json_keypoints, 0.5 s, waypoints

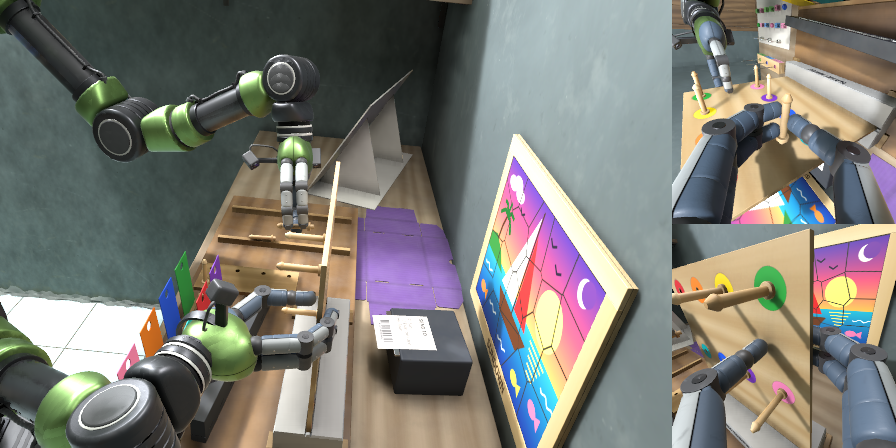R 636 -394 228, 91 41 0, 41 -91 0, 30, tips 0 -25 145, 12 23 147, -12 23 147. L 630 -168 216, -2 -85 -53, 15 52 -84, 4, tips 0 11 145, 12 -9 147, -12 -10 146. Base. Camera 565 -845 614, 16 85 -50, 99 -13 9
{"right": {"points": [526.9, -443.5, 228.8, 625.7, -370.9, 228.4, 646.6, -416.8, 228.3], "thumb": [0.0, -24.6, 145.4], "index": [11.5, 23.1, 146.6], "middle": [-11.5, 22.7, 146.7]}, "left": {"points": [632.7, -66.8, 280.3, 632.1, -162.1, 206.4, 628.6, -174.6, 226.3], "thumb": [0.0, 11.2, 145.2], "index": [11.5, -9.4, 147.0], "middle": [-11.5, -9.9, 146.4]}, "base": [0.0, 0.0, 0.000]}

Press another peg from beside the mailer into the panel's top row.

{"right": {"points": [526.9, -443.6, 228.8, 625.7, -371.1, 228.4, 646.5, -416.8, 228.3], "thumb": [0.0, -24.8, 145.0], "index": [11.5, 22.6, 146.7], "middle": [-11.5, 22.5, 146.7]}, "left": {"points": [639.3, -124.6, 315.9, 632.4, -237.8, 275.5, 631.4, -242.9, 294.9], "thumb": [0.0, 5.0, 142.3], "index": [11.5, -3.9, 144.7], "middle": [-11.5, -5.1, 144.5]}, "base": [0.0, 0.1, 0.000]}
